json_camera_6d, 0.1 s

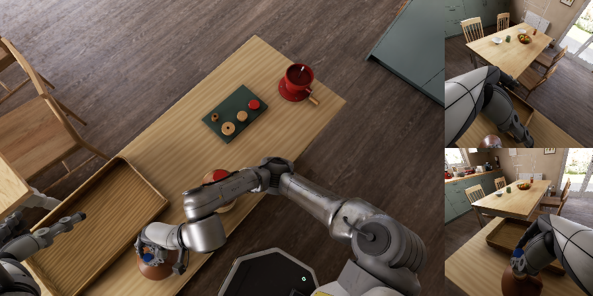R -203 298 778, -35 76 55, -83 -53 20, 8, tips 16 34 134, 17 68 135, 7 49 68, -11 46 61. L -298 119 486, 16 -42 89, 96 -16 -25, 104, tips 9 10 133, 25 -112 135, 7 -113 135, -11 -113 131. Camera 1135, 2 -36 -93
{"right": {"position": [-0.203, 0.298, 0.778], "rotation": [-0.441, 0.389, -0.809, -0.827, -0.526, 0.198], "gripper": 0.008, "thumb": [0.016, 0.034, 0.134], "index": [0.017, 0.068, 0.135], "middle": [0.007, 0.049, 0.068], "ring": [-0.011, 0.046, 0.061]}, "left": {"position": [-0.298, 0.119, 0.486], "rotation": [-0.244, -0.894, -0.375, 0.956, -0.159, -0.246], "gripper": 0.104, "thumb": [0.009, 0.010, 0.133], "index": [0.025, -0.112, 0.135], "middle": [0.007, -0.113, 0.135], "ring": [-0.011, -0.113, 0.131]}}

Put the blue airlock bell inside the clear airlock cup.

{"right": {"position": [-0.202, 0.301, 0.783], "rotation": [-0.441, 0.389, -0.809, -0.827, -0.526, 0.198], "gripper": 0.000, "thumb": [0.014, 0.041, 0.132], "index": [0.018, 0.061, 0.133], "middle": [0.007, 0.049, 0.068], "ring": [-0.011, 0.046, 0.060]}, "left": {"position": [-0.298, 0.119, 0.486], "rotation": [-0.244, -0.894, -0.375, 0.957, -0.158, -0.245], "gripper": 0.104, "thumb": [0.009, 0.010, 0.133], "index": [0.025, -0.112, 0.135], "middle": [0.007, -0.113, 0.135], "ring": [-0.011, -0.113, 0.131]}}
